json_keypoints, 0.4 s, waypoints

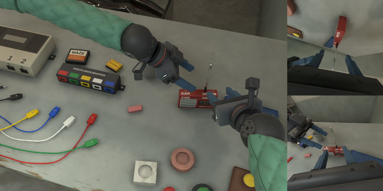R 901 33 159, 29 83 -47, 94 -33 0, 46. L 881 135 144, 60 -43 -68, 58 81 0, 68. Camera 478 -260 803, 31 51 -80, 84 -55 -2
{"right": {"points": [866.1, -66.4, 215.5, 870.4, 44.4, 159.1, 932.5, 22.5, 159.2]}, "left": {"points": [808.9, 185.9, 225.1, 906.2, 170.5, 143.7, 855.3, 98.9, 143.7]}}

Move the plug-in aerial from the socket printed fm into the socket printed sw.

{"done": true}
